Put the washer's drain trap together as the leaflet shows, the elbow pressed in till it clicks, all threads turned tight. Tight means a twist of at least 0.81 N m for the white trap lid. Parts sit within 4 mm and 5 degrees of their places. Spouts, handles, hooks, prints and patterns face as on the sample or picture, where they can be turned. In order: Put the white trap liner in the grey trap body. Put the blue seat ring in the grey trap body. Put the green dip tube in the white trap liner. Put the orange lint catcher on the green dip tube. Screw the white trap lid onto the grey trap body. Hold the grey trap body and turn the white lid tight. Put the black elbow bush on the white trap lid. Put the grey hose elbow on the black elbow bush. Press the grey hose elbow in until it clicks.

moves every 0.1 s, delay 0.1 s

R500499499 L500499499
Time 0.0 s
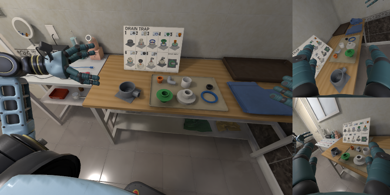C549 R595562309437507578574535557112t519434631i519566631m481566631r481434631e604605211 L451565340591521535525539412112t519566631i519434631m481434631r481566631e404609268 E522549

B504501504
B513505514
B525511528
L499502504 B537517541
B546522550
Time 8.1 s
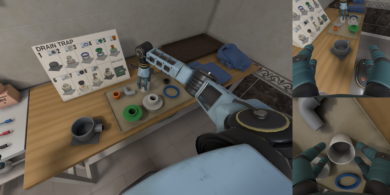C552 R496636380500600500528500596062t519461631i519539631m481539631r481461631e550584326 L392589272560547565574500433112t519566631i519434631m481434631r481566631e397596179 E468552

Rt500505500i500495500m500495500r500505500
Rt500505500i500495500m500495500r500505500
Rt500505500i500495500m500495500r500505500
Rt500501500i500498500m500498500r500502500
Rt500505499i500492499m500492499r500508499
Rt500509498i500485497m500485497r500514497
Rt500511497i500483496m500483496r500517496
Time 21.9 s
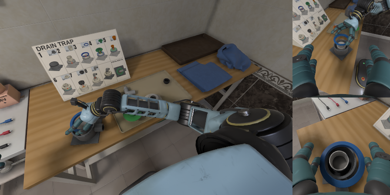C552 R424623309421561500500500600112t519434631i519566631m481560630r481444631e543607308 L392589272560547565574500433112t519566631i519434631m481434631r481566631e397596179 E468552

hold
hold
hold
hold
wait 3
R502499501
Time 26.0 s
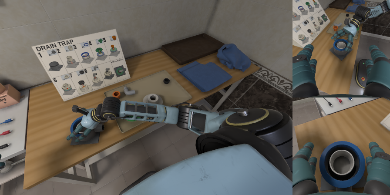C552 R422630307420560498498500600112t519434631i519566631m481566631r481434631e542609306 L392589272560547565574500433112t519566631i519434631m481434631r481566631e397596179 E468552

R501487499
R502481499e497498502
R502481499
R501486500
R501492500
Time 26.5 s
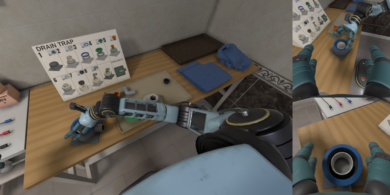C552 R422625307420560498498500600112t519434631i519566631m481566631r481434631e541608307 L392589272560547565574500433112t519566631i519434631m481434631r481566631e397596179 E468552

hold
hold
hold
R503492501500498500500t500506500i500494499m500494500r500507500
R507485502500495500500t500512500i500488499m500488500r500513500
R519482508501492499500t500512500m500488500r500513500
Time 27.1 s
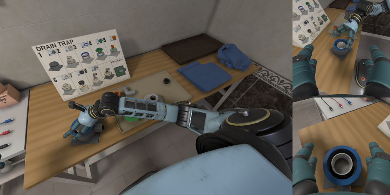C552 R422624307420560498498500600112t519436631i519565631m481565631r481435631e541608307 L392589272560547565574500433112t519566631i519434631m481434631r481566631e397596179 E468552

R533484514501489498500t500511500i500489500m500489500r500512500
R545488520501487498500t500512500i500488500m500489500r500512500
R553489522501485498500t500512500i500487500m500489500r500512500e543481516
R556490523500484498500t500511500i500488500m500489500r500512500
R558491522500483498500t500505500i500495500m500490500r500505500
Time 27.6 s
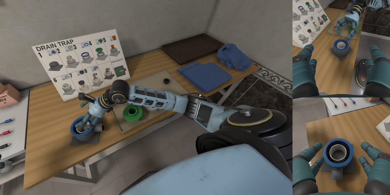C552 R434618313422562488484499599076t519455631i519547631m481548631r481454631e551602314 L392589272560547565574500432112t519566631i519434631m481434631r481566631e397596179 E468552

R559493521500483498500t500504500i500495500m500496500r500505500
R560495520500483499500t499500500i500499500m500500499r500501500
R560497519500483499500t500506500i500491500m500493500r500509500
R560500518500483499500t500501500i500498500m500498500r500502500
R558504516500483500500t500506499i500491499m500491499r500509499
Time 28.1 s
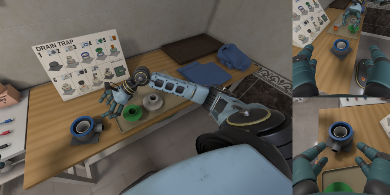C552 R457616321428563471462499593062t518462631i519539631m481540631r481461631e569594316 L392589272560547565574500432112t519566631i519434631m481434631r481566631e397596179 E468552

R554508515499484500500t500498500i500501500m500501500r500498500
R546511512499486500500i500502500m500501500
R537513510499488500500
R524510506
hold
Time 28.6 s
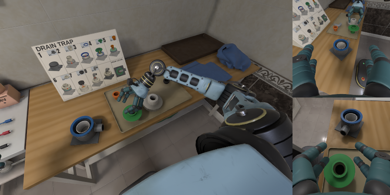C552 R476619326435563457445500583059t518462631i519537631m481537631r481463631e579589314 L391588272560547565574500432112t519566631i519434631m481434631r481566631e397596179 E468552

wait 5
R501500499
hold
hold
R500508498
R500516498
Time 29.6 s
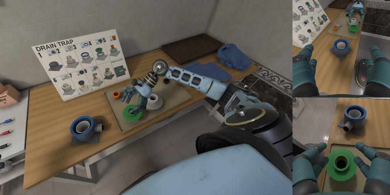C552 R479620327437563455442500581060t518462631i519538631m481537631r481463631e580589313 L392589272560547565574500433112t519566631i519434631m481434631r481566631e397596179 E468552

R500522498
R500523499
R500521499
R501517499501500499500
hold
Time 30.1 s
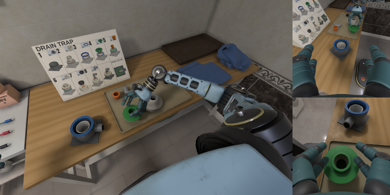C552 R479627327437563455442500581060t518462631i519538631m481537631r481463631e580591312 L392589272560547565574500433112t519566631i519434631m481434631r481566631e397596179 E468552

R501505499
hold
hold
Rm500492500r500507500
Rm500486500r500514500
Rm500487500
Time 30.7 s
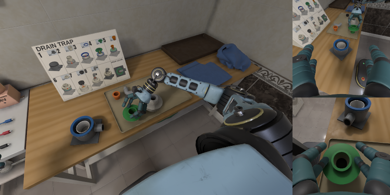C552 R479630327438564455442500581060t518462631i519538631m481537631r481463631e579592312 L392589272560547565574500433112t519566631i519434631m481434631r481566631e397596179 E468552

Rm500494501r500508501
Rm498499501r498499501
Rm498499501r498497501
Rm498500500r498494501
hold
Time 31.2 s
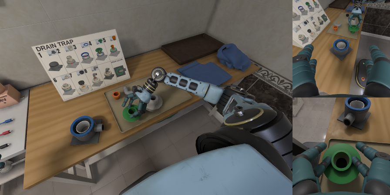C552 R479630327438564455442500581060t518462631i519538631m481531632r481469632e579592312 L391589272560547565574500433112t519566631i519434631m481434631r481566631e397596179 E468552

hold
R501491499500501500500
R500479499500502500500r500498500
R496462498500505500500
R490453496500507500500
R476456492500509500500
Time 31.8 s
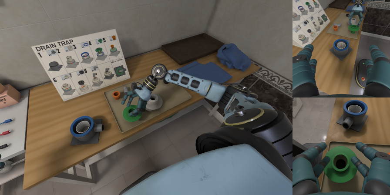C552 R479623326436564457444500583060t518462631i519538631m481531632r481466633e580590312 L392588272560547565574500433112t519566631i519434631m481434631r481566631e397596179 E468552

R476471492
R482485495
hold
hold
R501499499
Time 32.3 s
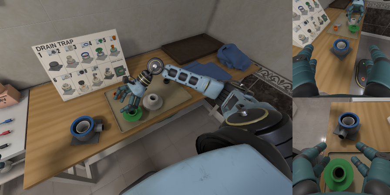C552 R472614325434564462450500587060t518462631i519538631m481531632r481466633e578589315 L392589272560547565574500433112t519566631i519434631m481434631r481566631e397596179 E468552

hold
R502501500500501500500m500507499r500496499
R507506501500506502500
R512512502499512503500
R518518503498517506500r500499499
R521522503498520507500
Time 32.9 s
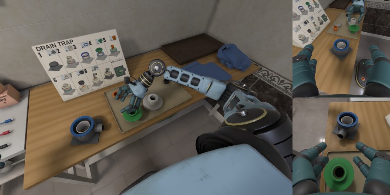C552 R473615325431563465454500589060t518462631i519538631m481537631r481462632e581588313 L392589272560547565574500432112t519566631i519434631m481434631r481566631e397596179 E468552

R520526503498519507500m500501500
R516528502498515505500
R510528501499510503500
R505525501
R503517500500502501500
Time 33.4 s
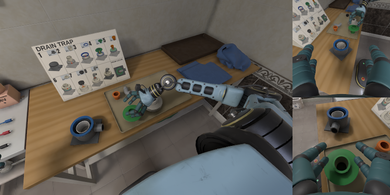C552 R479625327420557480476500597060t518462631i519538631m481538631r481462631e592585306 L391588272560547565574500432112t519566631i519434631m481434631r481566631e396596179 E468552

hold
R501503499
hold
hold
Rm500489500r500512500
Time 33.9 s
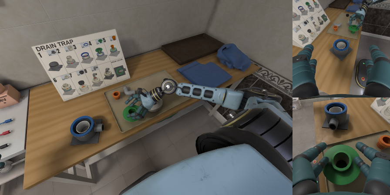C552 R480629327419556481477500597060t518462631i519538631m481538631r481462631e592586305 L391588272560547565574500433112t519566631i519434631m481434631r481566631e396596179 E468552

Rm500486500r500514500
Rm500486500r500514500
Rm500486500r500513500
Rm500485499r500514499
hold
Rm500486497
Rr500514497
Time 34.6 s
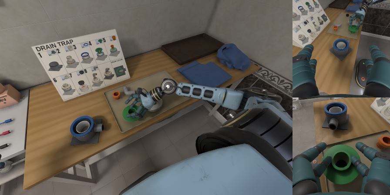C552 R479629327419556481477500597060t518462631i519538631m481529633r481471633e592586305 L391589272560547565574500433112t519566631i519434631m481434631r481566631e396596179 E468552

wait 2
R501490499
R500478499500499500500
R496462499500497500500
R490453497500496500500
R474456493500495500500
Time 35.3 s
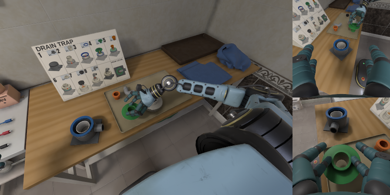C552 R479622327420556480476500597060t518462631i519538631m481529633r481471633e593584306 L391588272560547565574500433112t519566631i519434631m481434631r481566631e396596179 E468552

R457465488500494500500
R444474485500494500500
R437480483500494500500
R435483481500494500500
R435486479500494500500
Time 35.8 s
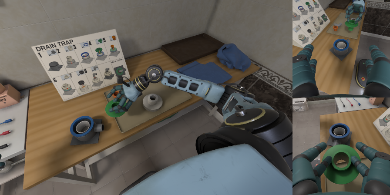C552 R461610322422556474468501595060t518462631i519538631m481529633r481471633e579590313 L392589272559547565574500433112t519566631i519434631m481434631r481566631e397596179 E468552

R435488477501495500500
R436490475501495501500
R438495474501495501500
R441501474500495501500
R450508477500495501500
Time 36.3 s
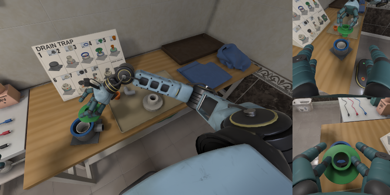C552 R435607313424556468461500592060t518462631i519538631m481529633r481471633e553596319 L392589272559547565574500433112t519566631i519434631m481434631r481566631e397596179 E468552

R461511481
R476510488
R488506493
hold
R500501499500500500500
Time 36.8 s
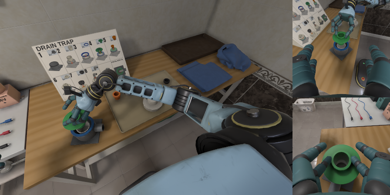C552 R423610307425556465457500590060t518462631i519538631m481529633r481471633e538597317 L392589272560547565574500433112t519566631i519434631m481434631r481566631e397596179 E468552

hold
hold
R503505501
R505511501501500500500
R505520501
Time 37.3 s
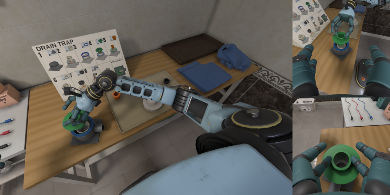C552 R423611307425556465457500590060t518462631i519538631m481529633r481471633e538597317 L392589272560547565574500433112t519566631i519434631m481434631r481566631e397596179 E468552

R504526500
R502529500
R501529500
R501525500
R502520499
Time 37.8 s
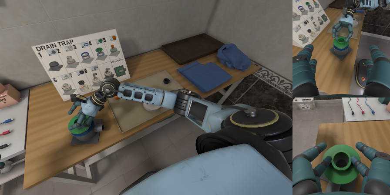C552 R423621308425556465457500590060t518462631i519538631m481529633r481471633e539600315 L392589272560547565574500433112t519566631i519434631m481434631r481566631e397596179 E468552

R502512499
R502506499
hold
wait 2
Rm500493499r500507499
Rm500501500r500499500
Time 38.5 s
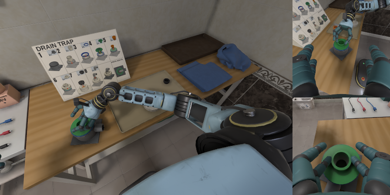C552 R423625307425557465457500590060t518462631i519538631m481530633r481470633e540601314 L392589272560547565574500433112t519566631i519434631m481434631r481566631e397596179 E468552

Rt500498500i500502500m500502500r500498500
Rt500495500i500505500m500504500r500496500
Rt500496500i500504500m500504500r500496500
Rt500501500i500501500
Ri500499500m500509499r500491499
Rt500502500i500498500m500507498r500493498
Rm500505498r500495498
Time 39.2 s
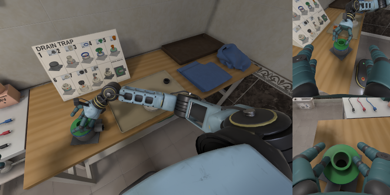C552 R423625307425557465457500590065t518460631i519541631m481535633r481465633e540601314 L392589272560547565574500433112t519566631i519434631m481434631r481566631e397596179 E468552

hold
hold
R501488500500501500500t500503500i500496500m500496500r500504500
R502477503500504500500t500509499i500486499m500486499r500514499
R509472517500509499500t500504500i500494500m500494500r500506500
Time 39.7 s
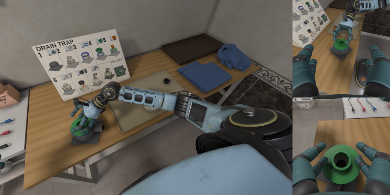C552 R423624307425557465458500591060t518462631i519538631m481539631r481461631e540601314 L392589272560547565574500433112t519566631i519434631m481434631r481566631e397596179 E468552

R516476534500514499500t500499500i500501500m500501500r500499500e516493508
R524485550500517499500e523494507
R529493560500519499500e527495505
R532499565500520500500
R534503566500520500500
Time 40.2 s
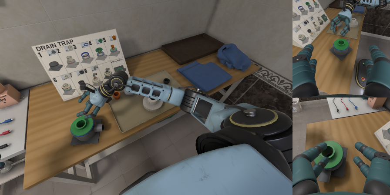C552 R430617324421558481476500597057t518463631i519536631m481537631r481463631e546598317 L392588272560547565574500432112t519566631i519434631m481434631r481566631e397596179 E468552

R537508565501520500500
R540512563501520501500
R541515560501520501500
R540518556500519502500
R535519548500517502500
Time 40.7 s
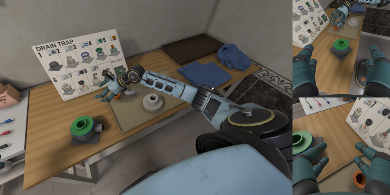C552 R444621349418557503503500600058t518463631i519537631m481537631r481463631e558597317 L392588272560547565574500432112t519566631i519434631m481434631r481566631e397596179 E468552

R529519539500514502500
R519514524
R510508512
R504503504500502500500
hold
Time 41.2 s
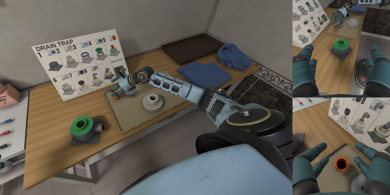C552 R453627362418555514517501598058t518463631i519537631m481537631r481463631e564597315 L392588272560547565574500433112t519566631i519434631m481434631r481566631e397596179 E468552

hold
hold
R501507499501501500500
R500515499
R500522499
R500523499
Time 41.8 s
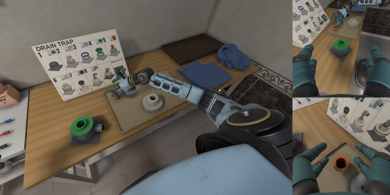C552 R453629362418556515519500598058t518463631i519537631m481537631r481463631e564597315 L392588272560547565574500433112t519566631i519434631m481434631r481566631e397596179 E468552

R501520499
R501516499
R502510499
hold
R501501499
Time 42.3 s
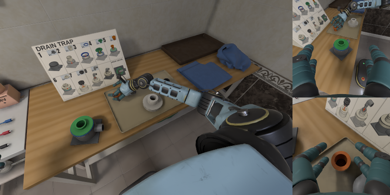C552 R453636362418556516519500598058t518463631i519537631m481537631r481463631e563599313 L392588272560547565574500433112t519566631i519434631m481434631r481566631e397596179 E468552

hold
hold
Rm500486500r500514500
hold
Rm500487500r500513500
Rm500487499r500513499
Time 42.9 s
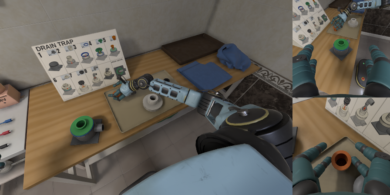C552 R453637362418556516519500598058t518463631i519537631m481529632r481471632e563600313 L392588272560547565574500433112t519566631i519434631m481434631r481566631e397596179 E468552

Rm500486499r500514499
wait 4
R501489500
R500476499500498500500
R499458498500495500500
R496448493500492500500
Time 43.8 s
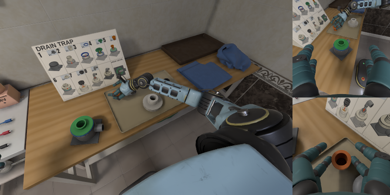C552 R453634362418556516519500598058t518463631i519537631m481529633r481472633e563599314 L392588272560547565574500433112t519566631i519434631m481434631r481566631e397596179 E468552

R487449480500490500500
R476457465500488499500e486494508
R468468452500488499500
R463475445500488500500
R462480441500488500500
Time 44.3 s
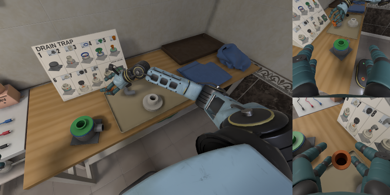C552 R446617353418556505506500600058t518463631i519537631m481529633r481472633e561595318 L392589272560547565574500433112t519566631i519434631m481434631r481566631e397596179 E468552

R463483439500488500500
R466485437500488501500
R469488436500489501500
R471493436499489501500
R473498438499489501500
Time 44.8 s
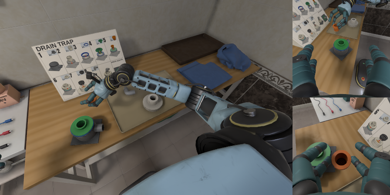C552 R432610329418556492490499600058t518463631i519537631m481529633r481472633e551596318 L392589272560547565574500433112t519566631i519434631m481434631r481566631e397596179 E468552

R477505446499490501500
R482510457500491501500
R490509472
hold
hold
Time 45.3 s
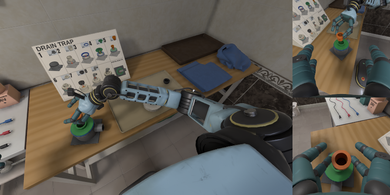C552 R423612309419556482478500597058t518463631i519537631m481529633r481472633e542599316 L392589272560547565574500433112t519566631i519434631m481434631r481566631e397596179 E468552

R501500498
hold
hold
R502506500
R503513500
R504521500
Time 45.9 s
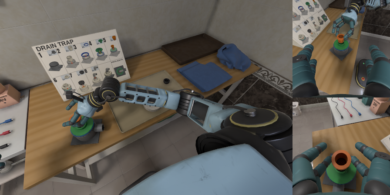C552 R423613308419555481477500597058t518463631i519537631m481529633r481472633e542600315 L392589272560547565574500433112t519566631i519434631m481434631r481566631e397596179 E468552

R503525500e504510491
R503525499
R502520499
R502513499
R501507500
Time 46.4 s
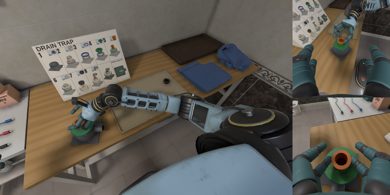C552 R423622308419555481477500597058t518463631i519537631m481529633r481472633e543603313 L392589272560547565574500433112t519566631i519434631m481434631r481566631e397596179 E468552

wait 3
Rm500493499r500507499
Rm500499500r500499500
Rt500498500i500502500m500502500r500498500
Rt500495500i500505500m500504500r500496500
Rm500511499r500490499
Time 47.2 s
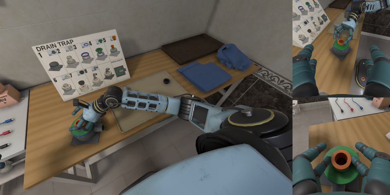C552 R423624308419556481477500597059t518462631i519537631m481530633r481469633e543603312 L392589272560547565574500433112t519566631i519434631m481434631r481566631e397596179 E468552

Rt500499500i500501500m500513498r500488498
Rt500502500i500499500m500508498r500492498
Rm500502498r500498498
Rt500502500r500501499
hold
Rm500499500
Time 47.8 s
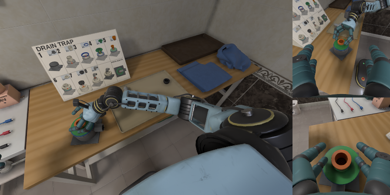C552 R423624308419556481477500597062t518461631i519539631m481539631r481461631e544603312 L392589272560547565574500433112t519566631i519434631m481434631r481566631e397596179 E468552

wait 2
R502487500500500499500t500502500i500496500m500496500r500504500
R504477501501500497500t500506499i500490499m500491499r500510499
R516472509503499492500t500502500i500496500m500496500r500504500
R531477519506498487500t500499500i500501500m500502500r500498500
R546486529507497483500
R556494535507497481500
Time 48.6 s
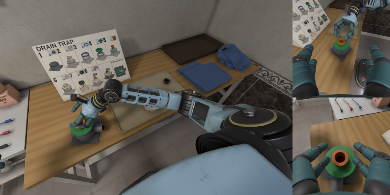C552 R427617310423561482476498597054t518464631i519534631m481534631r481466631e544599316 L392589272560547565574500433112t519566631i519434631m481434631r481566631e397596179 E468552

R562499538507497480500i500502500
R564501538507496480500
R565503537507496480500
R565504536507496480500
R566505535507496480500
